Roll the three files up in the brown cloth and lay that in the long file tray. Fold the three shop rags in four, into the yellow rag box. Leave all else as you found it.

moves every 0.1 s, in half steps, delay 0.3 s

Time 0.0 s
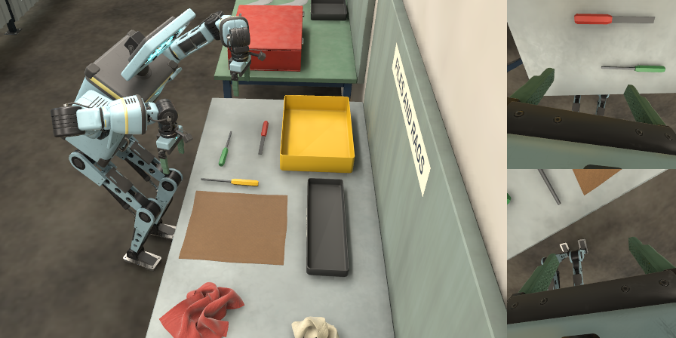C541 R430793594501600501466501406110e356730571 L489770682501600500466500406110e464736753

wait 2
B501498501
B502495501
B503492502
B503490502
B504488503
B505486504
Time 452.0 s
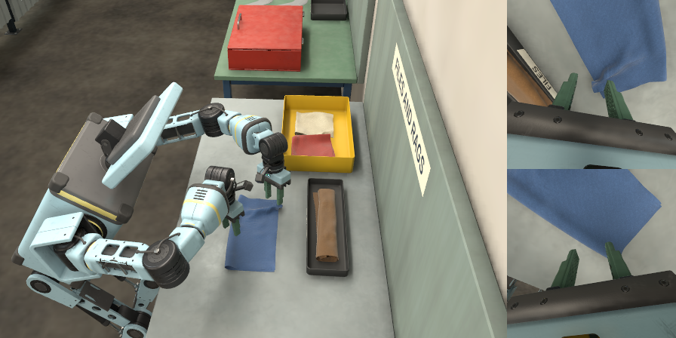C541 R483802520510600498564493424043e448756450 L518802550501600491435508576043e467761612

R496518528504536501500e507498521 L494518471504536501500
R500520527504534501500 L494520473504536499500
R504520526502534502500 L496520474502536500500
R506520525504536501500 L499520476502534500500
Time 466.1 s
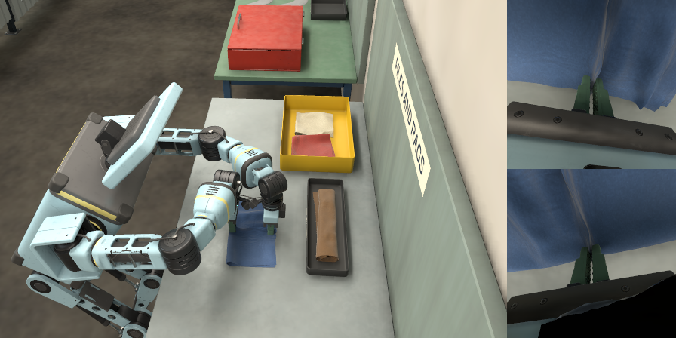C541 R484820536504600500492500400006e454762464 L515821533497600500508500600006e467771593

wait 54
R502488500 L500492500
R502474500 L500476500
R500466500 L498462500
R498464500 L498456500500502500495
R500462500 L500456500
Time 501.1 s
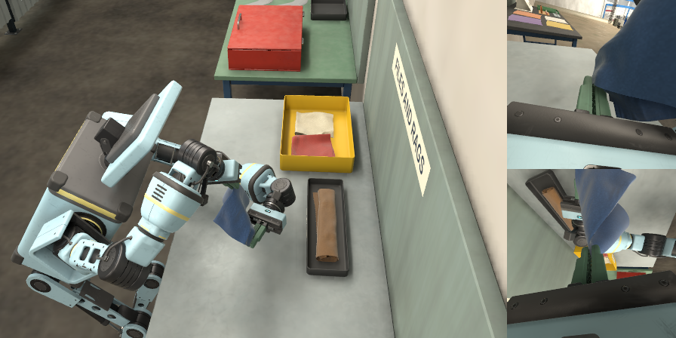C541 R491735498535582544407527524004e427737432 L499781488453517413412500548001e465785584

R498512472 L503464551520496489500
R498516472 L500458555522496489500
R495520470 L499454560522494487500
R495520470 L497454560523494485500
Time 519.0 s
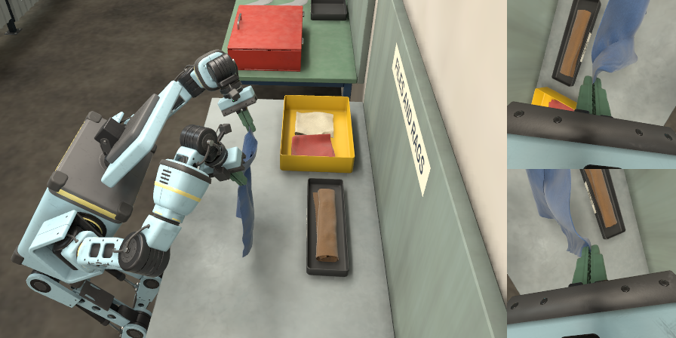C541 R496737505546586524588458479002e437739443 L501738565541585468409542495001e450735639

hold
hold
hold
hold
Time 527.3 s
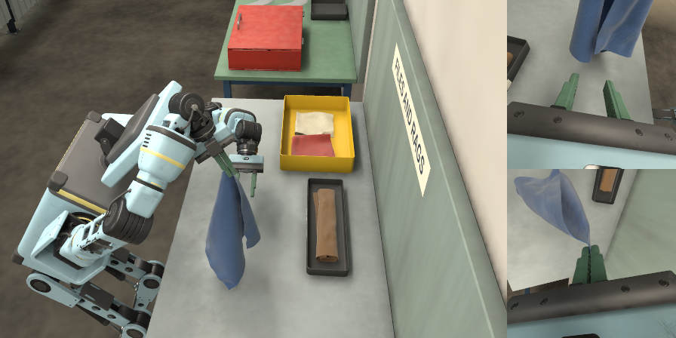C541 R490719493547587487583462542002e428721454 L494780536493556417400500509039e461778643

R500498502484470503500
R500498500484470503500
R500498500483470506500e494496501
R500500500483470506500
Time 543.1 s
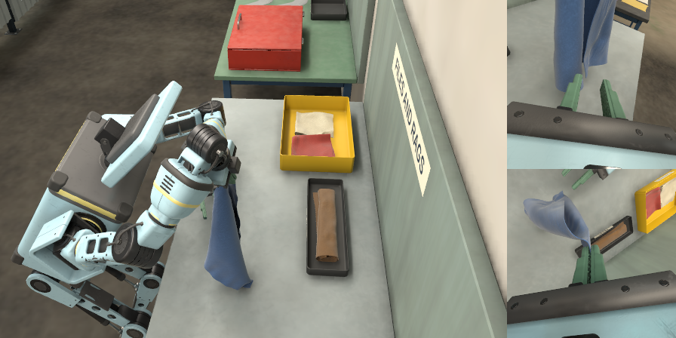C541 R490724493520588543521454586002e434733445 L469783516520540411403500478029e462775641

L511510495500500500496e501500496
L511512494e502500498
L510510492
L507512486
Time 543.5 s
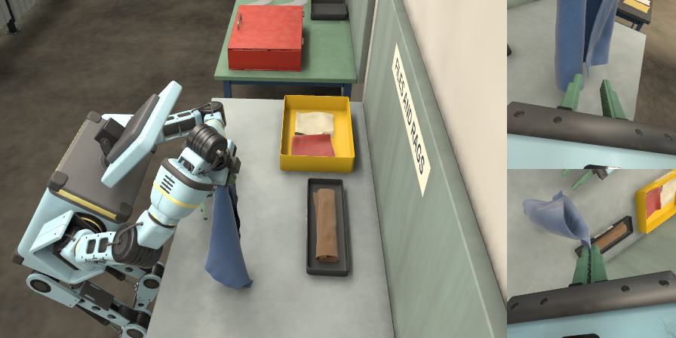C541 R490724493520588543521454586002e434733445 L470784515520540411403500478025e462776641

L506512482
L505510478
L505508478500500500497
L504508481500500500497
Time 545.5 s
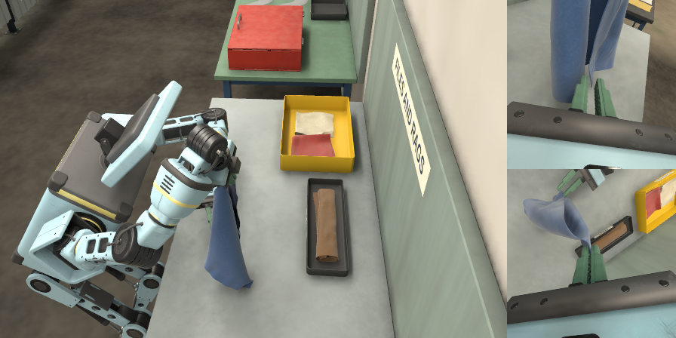C541 R490724493520588543521454586002e434733445 L473789508520540411403500478005e465778634

L500500500500500500495
hold
hold
hold
hold
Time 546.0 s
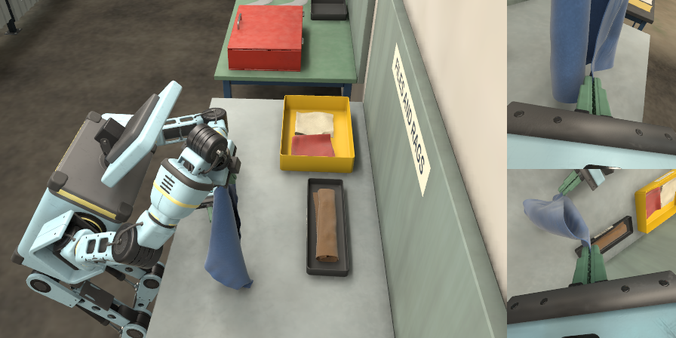C541 R490724493520588543521454586002e434733445 L473789508520540411403500478001e465779634

hold
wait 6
L505488513504504499500
L510476525508508500500
L513472530509508502500
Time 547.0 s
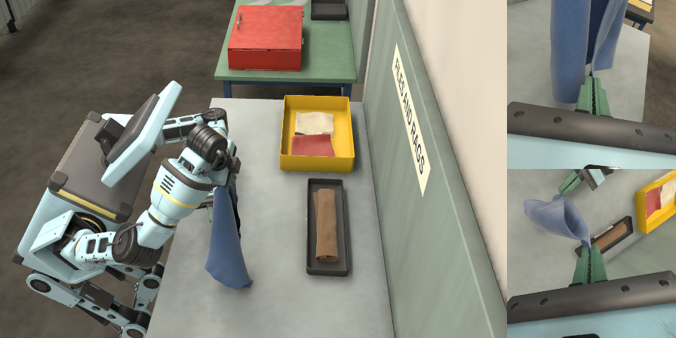C541 R490724493520588543521454586002e434733445 L473789508520540411403500478001e465778634

L513472530509508502500
L510472528509510502500
L510474526509510502500
L506486517e495484505
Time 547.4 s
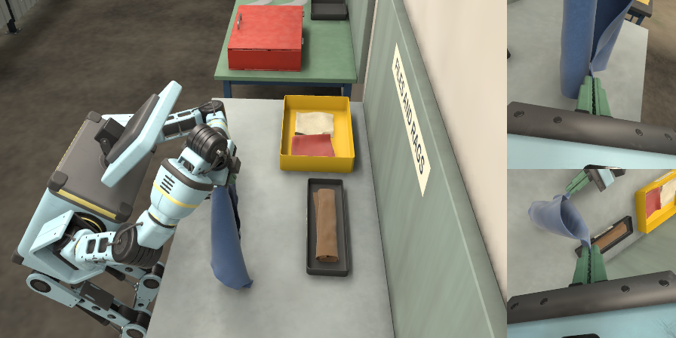C541 R490724493520588543521454586002e434733445 L475783514515546413401500483001e463771639

hold
L500500500
hold
hold
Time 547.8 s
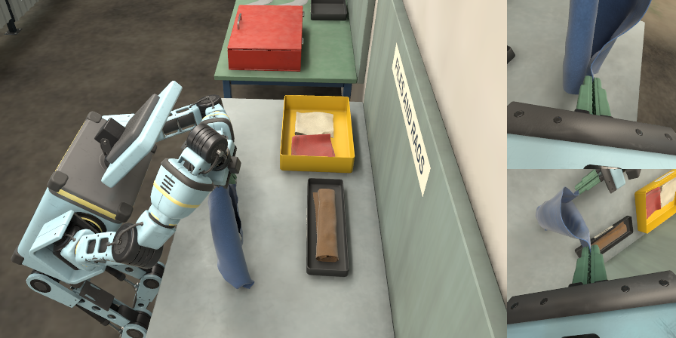C541 R490724493520588543521454586002e434733445 L477780518511550414401500488001e461768641

hold
hold
R500500500502510502500 L503490516505500497500
R502498500505520503500 L509482533513500495500
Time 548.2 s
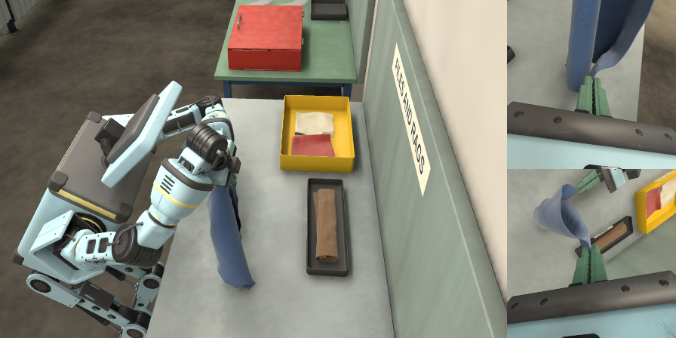C541 R490724493520588543521454586002e434733445 L477780518511550414401500488001e462768641

R502498500505524503500 L511478539515498495500
R502500498505524503500 L510478537513498493500
R502500498505524503500e491496488 L510476535513500493500
R502500500505524503500 L510478537515500495500
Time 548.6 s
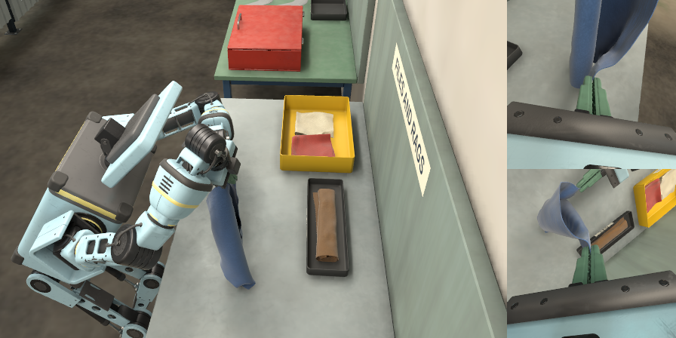C541 R490724493523588542532452582002e433733444 L478777524513555418401504487001e460765643

R500498500505524503500 L510478537515498495500
R502502500505524505500 L512478534513498493500
R502504502505524505500 L512476534513498493500
R502504502505522503500 L512476534515498495500
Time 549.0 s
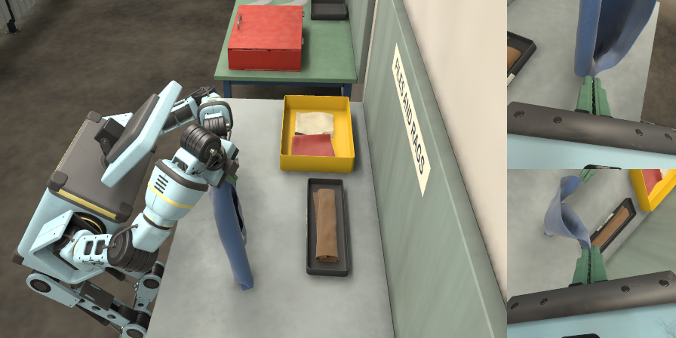C541 R490724493529587540548451573002e431733442 L481772532517563424401510487001e457760646

R500504502505524503500 L512476534515498493500e487468505
R500506502505524503500 L511476532515498493500
R500506502505524503500 L512476534515498493500
R500506502505524503500 L511478532513498495500
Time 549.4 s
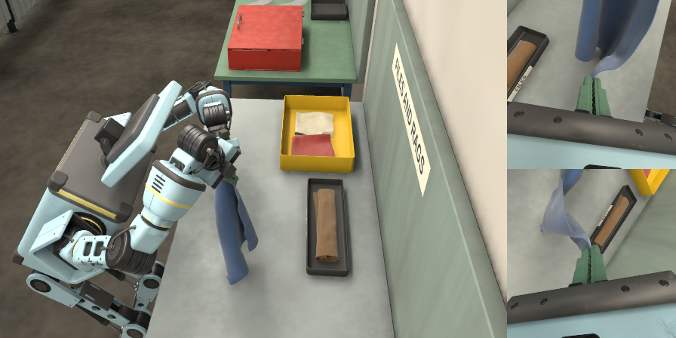C541 R491725493533586538561450561002e430733440 L483766539521570431402517487001e455755648

R501508504505524503500e490496492 L511476532513498495500
R501508504505522503500 L513476532515500493500
R498508502505522503500 L513476532515500493500
R501510504507524505500 L513476532515498493500
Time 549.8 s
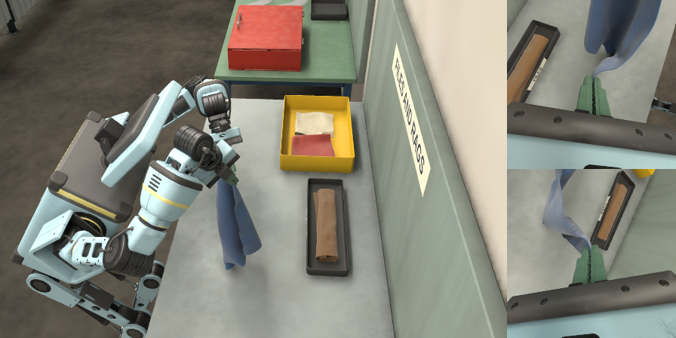C541 R491727494538586535572449547002e429733438 L486761546525575439403522487001e453750649

R501512504507524505500 L513476532513498493500
R501512504505524503500 L511476530513498495500
R499512506505524503500 L511476530515498495500
R499514506505524503500 L513476530515498493500
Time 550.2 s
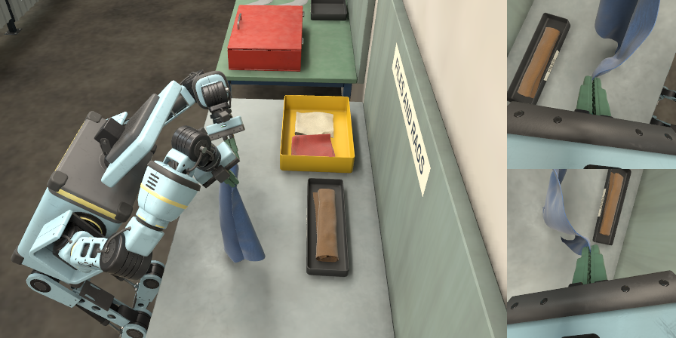C541 R491729495541586532581450531002e428733437 L489756554530580448405529489001e451746649

R499516506505522503500 L515476530513498493500
R499516506505522503500 L512476528513498493500e500492492
R499516506505524503500 L512474528515498493500e502492489
R499516506505524505500 L514474528515498493500e498486490
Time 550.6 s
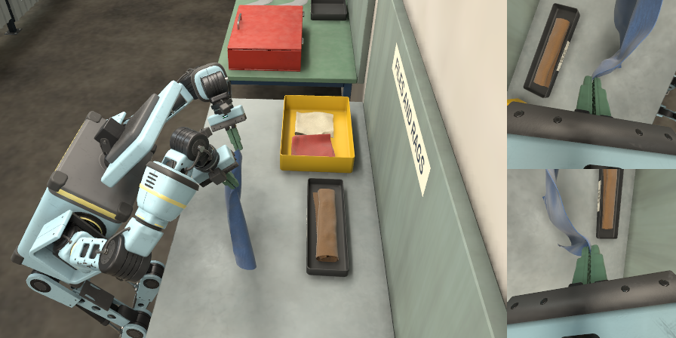C541 R491732496544586527586451514002e428734436 L492750560535583457406534491001e449742648

R500516508505524505500e509506504 L514472526513498493500e494480491
R500518510505524503500e511508506 L512474526515498495500e492478492
R500520510505522503500 L514474526515498493500
R498520511505522503500 L513474524513498493500
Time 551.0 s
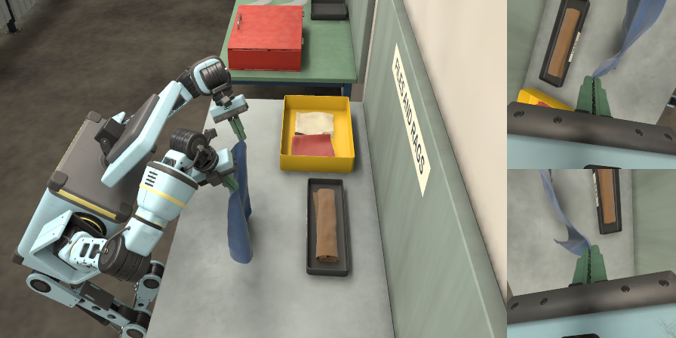C541 R491735498546586522589454496002e428734436 L495744566540585466409540494001e449739646

R499512506502514502500 L507484515507500496500
hold
R500500500
hold
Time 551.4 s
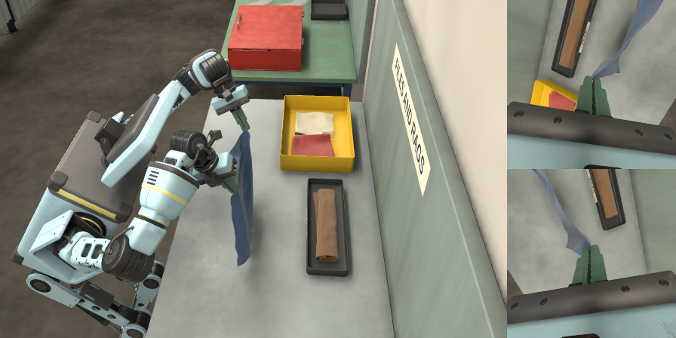C541 R491739500547586517588456481002e429735437 L497739571543586474410544497001e448736644

hold
hold
hold
hold
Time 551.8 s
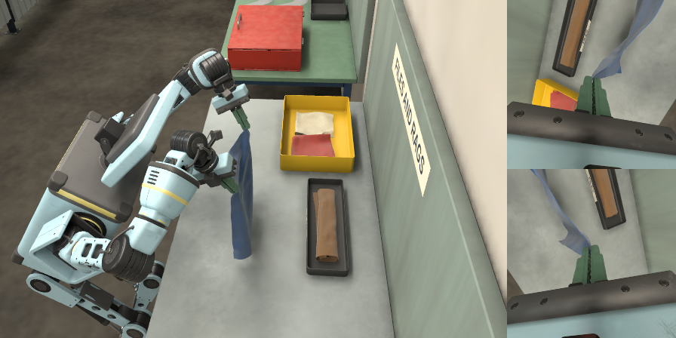C541 R491739500547586517588456481002e429735437 L497739571543586474410544497001e448736644

hold
hold
hold
hold
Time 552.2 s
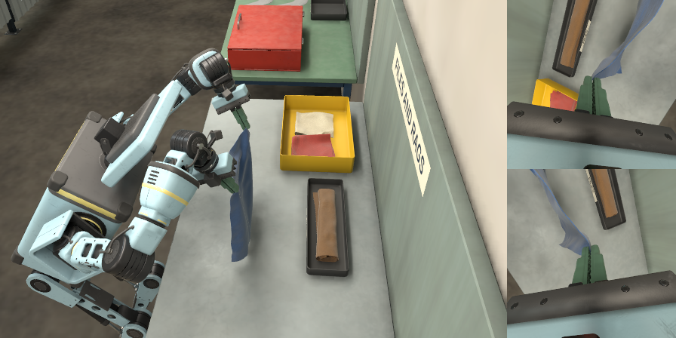C541 R491739500547586517588456482002e429735437 L497739571543586474410544497001e448736644

hold
hold
hold
hold
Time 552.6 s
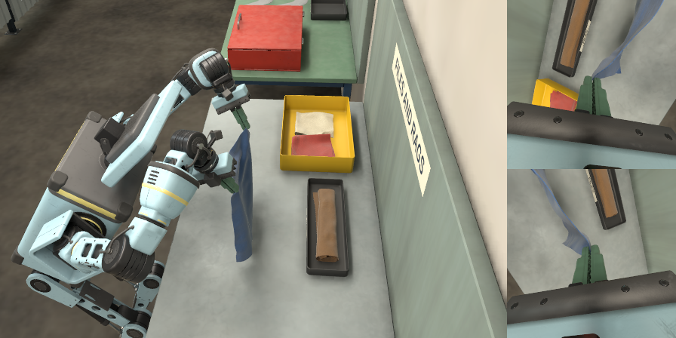C541 R491739500547586517588456482002e429735437 L497739571543586474410544497001e448736644

hold
hold
hold
hold
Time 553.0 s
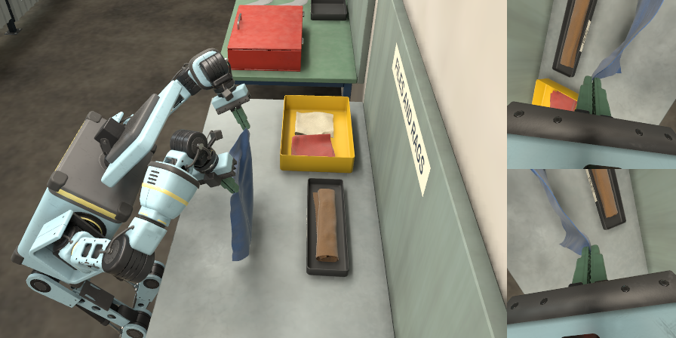C541 R491739500547586517588456482002e429735437 L497739571543586474410544497001e448736644

hold
hold
hold
hold
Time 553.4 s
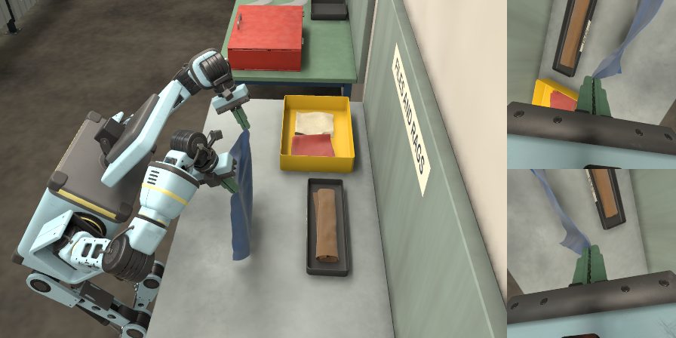C541 R491739500547586517588456482002e429735437 L497739571543586474410544497001e448736644

hold
hold
R484500503507498505500 L485500499495502505500
R471502506515496511500 L469502499488504511500
R464504506517494513500 L463502500485506514500
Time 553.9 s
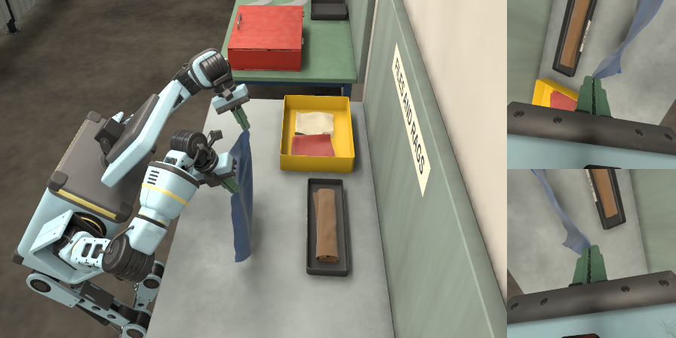C541 R491739500547586517588456482002e429735437 L497739571543586474410544497001e448736644

R464502506517494511500 L465502500485506514500
R464504506515494511500 L465502498487506515500
R464504506515494513500 L463502500487506515500
R464502506517494513500 L463504500487506513500
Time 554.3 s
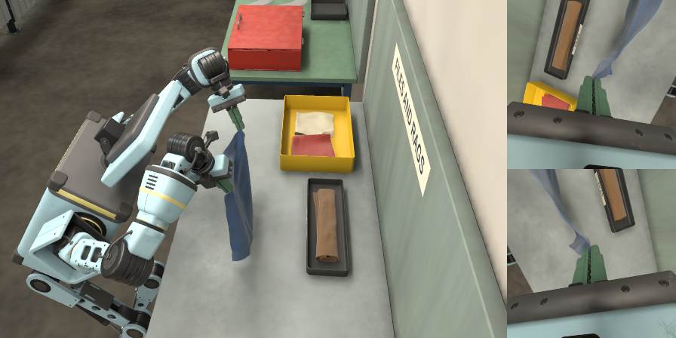C541 R484740501541587528591464481002e428738433 L491740571535587465407536496001e447739648

R464502506517496513500e487510480 L465502500487506513500e491512523
R464502506515496513500 L463500498485506516500
R464500506515494511500 L463500500485506514500
R465502508517494511500 L465502500487506513500
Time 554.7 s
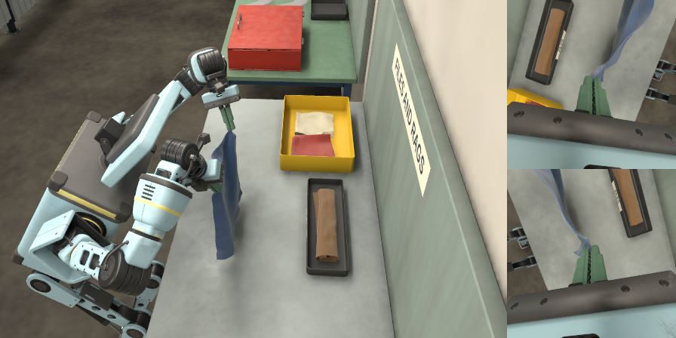C541 R477740502532586540595474481002e426741429 L483741571525586455404526497001e446742652

R468502505515494511500 L467502499487506513500
R480502502510496508500 L479500498492504510500
hold
L500500500
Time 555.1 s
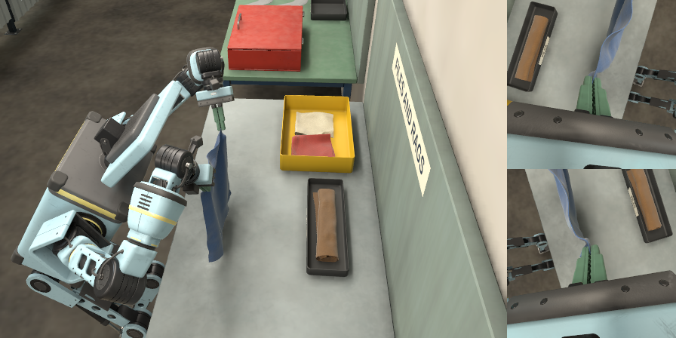C541 R469741504523583551597484482002e425744425 L475741571514583445401516499001e445746656

hold
hold
hold
hold
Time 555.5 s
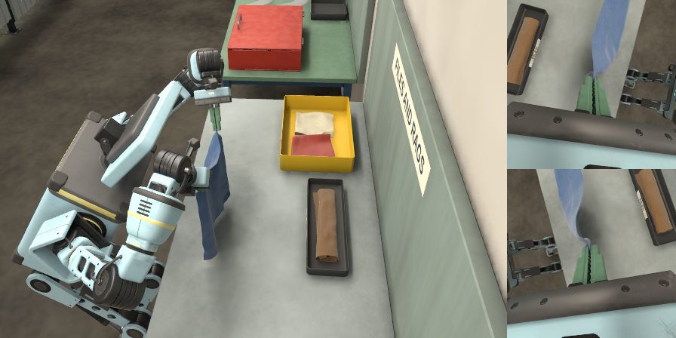C541 R467741504520582554598487483002e425745425 L473741571510582443401513500001e445746657

hold
hold
hold
hold
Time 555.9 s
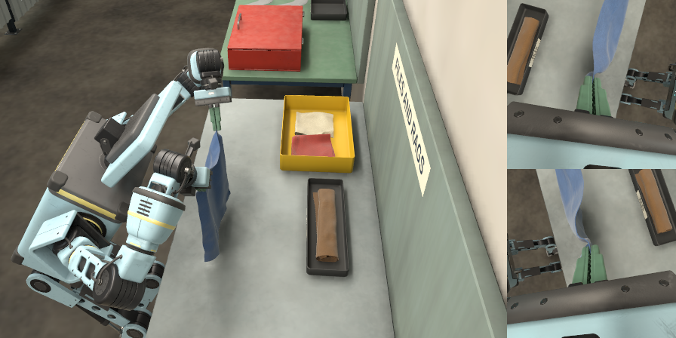C541 R467741504520582554598487483002e425745425 L473741571510582444401513500001e445746657

hold
hold
hold
hold
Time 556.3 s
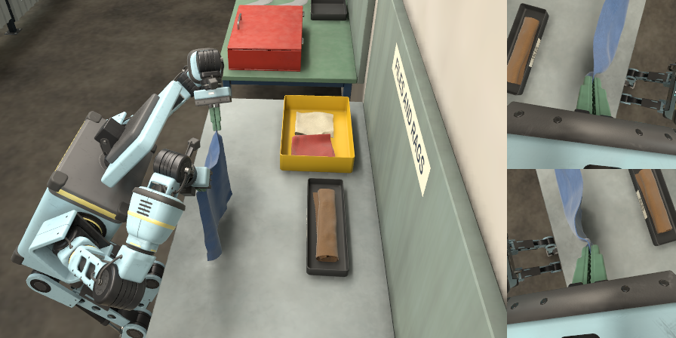C541 R467741504520582554598487483002e425745425 L473741571511582444401513500001e445746657

hold
hold
hold
hold
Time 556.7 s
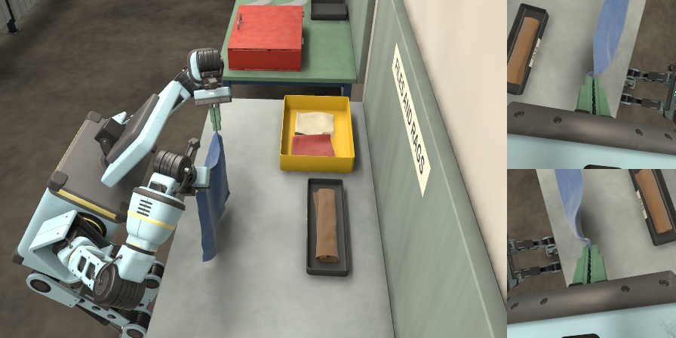C541 R467741504520582554598487483002e425745425 L473741571511582444401513500001e445746657

hold
hold
hold
hold
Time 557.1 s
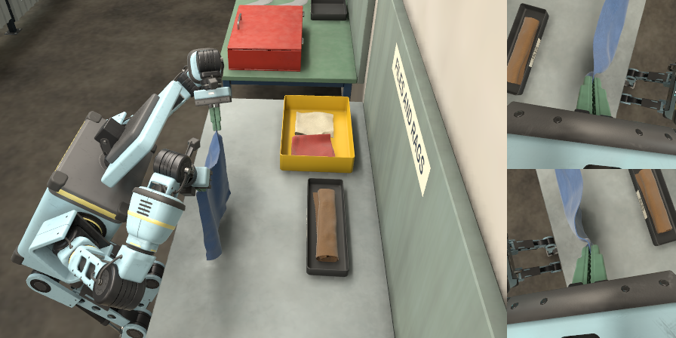C541 R467741504520582554598487483002e425745425 L473741571511582444401513500001e445746657

hold
hold
hold
hold
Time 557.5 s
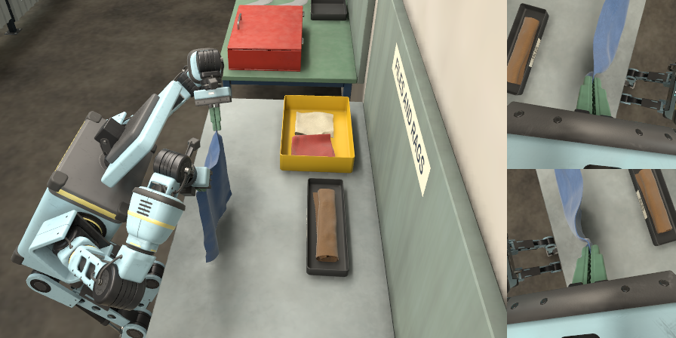C541 R467741504520582554598487483002e425745425 L473741571511582444401513500001e445746657

hold
hold
hold
hold
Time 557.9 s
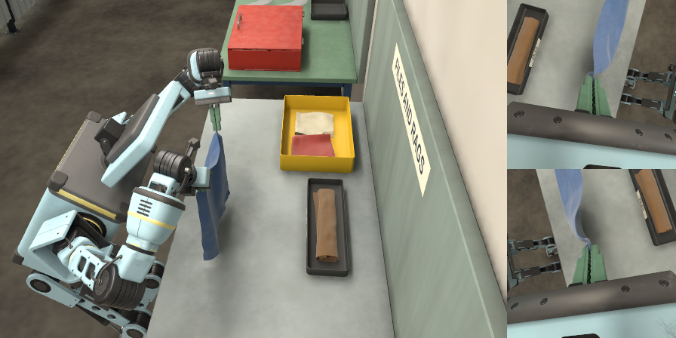C541 R467741504520582554598487483002e425745425 L473741571511582444401513500001e445746657

hold
hold
hold
hold
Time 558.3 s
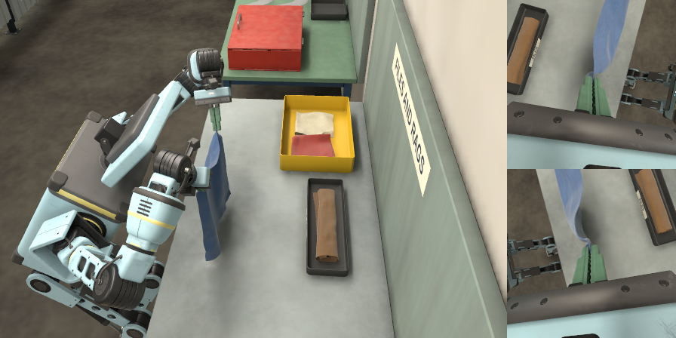C541 R467741504520582554598487483002e425745425 L473741571511582444401513500001e445746657

R505510497498500500500 L506512501502500500500
R511522495496500501500 L513524503504500499500
R518526496496500501500 L517526502504500499500
R520522496494500501500 L521522502504500499500
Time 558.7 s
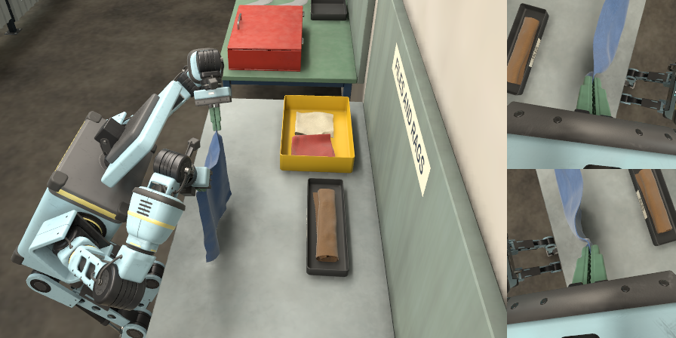C541 R467741504520582553598487483002e425745425 L473741571511582444401513500001e445746657

R521518495491502498500 L525518501508498498500
R526516496489502496500 L527514500511498495500
R532512495489502496500 L531512499513498493500e505490487
R536510496487502495500 L534512499511496494500e505486485
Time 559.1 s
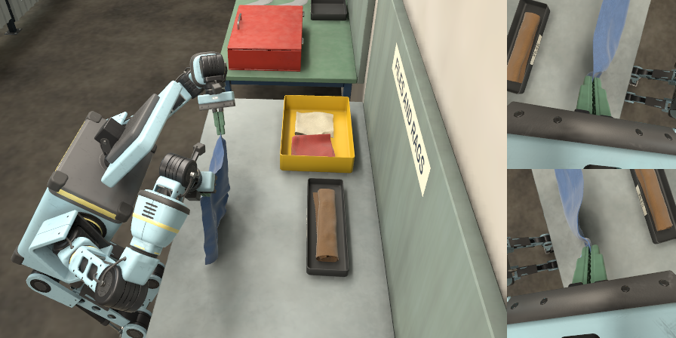C541 R471746503520584550598487483002e426747425 L477746571512584447401514500001e447748656

R538512496487504495500 L538514498511496494500
R540516495487504495500e510490516 L541516499513498493500
R546522494485504495500e512492518 L545522498515498493500
R548528494483502496500e517498521 L549530497517498492500
